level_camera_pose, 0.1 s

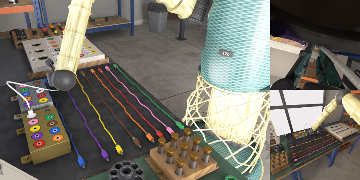R -367 501 962, -46 37 80, -87 0 -50, 19. Base. Camera 531, 0 51 86, 100 0 0
R408625491454537580413500450019 B500500500

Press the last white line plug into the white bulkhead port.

R408625491454538580413500450000
